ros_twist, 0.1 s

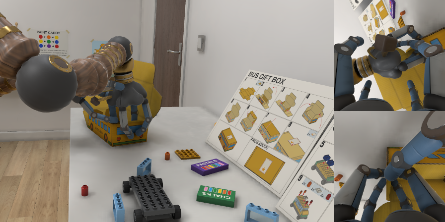R 668 -187 41, 21 4 -98, 66 73 18, 13, tips 0 -22 175, 14 0 174, 1 10 175, -21 -3 175. L 628 -164 173, 84 -50 -21, -36 -23 -90, 172, tips 0 89 181, 102 0 179, 0 -102 179, -102 0 179. Base. Camera 191 -1131 371, 53 82 -23, 84 -53 6

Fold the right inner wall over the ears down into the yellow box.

right_twist: {linear: {x: 0.000, y: 0.000, z: 0.000}, angular: {x: 0.00, y: 0.00, z: 0.00}}
right_gripper: {position: 0.000}
right_thumb: {thumb_x: 0.000, thumb_y: 0.006, thumb_z: -0.010}
right_index: {index_x: -0.017, index_y: 0.001, index_z: -0.008}
right_middle: {middle_x: 0.010, middle_y: -0.017, middle_z: -0.019}
right_ring: {ring_x: 0.014, ring_y: 0.000, ring_z: -0.018}
left_twist: {linear: {x: -0.006, y: -0.003, z: -0.040}, angular: {x: 0.00, y: 0.00, z: 0.00}}
left_gripper: {position: 0.191}
left_thumb: {thumb_x: 0.000, thumb_y: 0.024, thumb_z: -0.005}
left_index: {index_x: 0.000, index_y: 0.000, index_z: 0.000}
left_middle: {middle_x: 0.000, middle_y: 0.000, middle_z: 0.000}
left_ring: {ring_x: 0.000, ring_y: 0.000, ring_z: 0.000}
cmd_vel: {linear: {x: 0.000, y: 0.000}, angular: {z: 0.00}}
